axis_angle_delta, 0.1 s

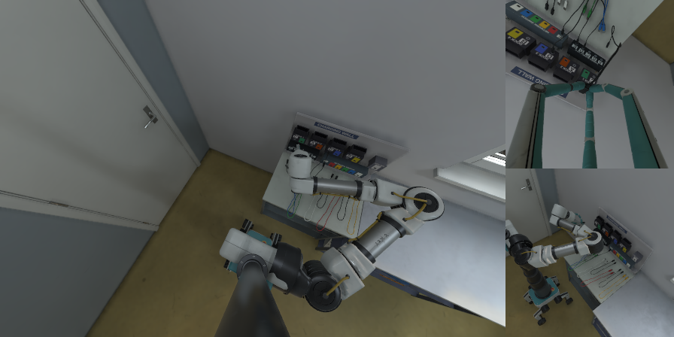R 540 -19 1170, 66 2 -76, -3 100 0, 4, tips 0 -17 197, 2 3 198, -4 2 200. Base. Camera 36 19 1942, 38 18 -91, 41 -91 0

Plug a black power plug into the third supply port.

position: -2.2 -0.5 -3.3; rotation: -0.04 1.00 0.08 6.3; gripper: 5.6; thumb: 0.0 3.1 -1.3; index: -3.9 -2.5 -2.7; middle: 4.4 -2.5 -3.0
base: 0.0 0.0 0.0
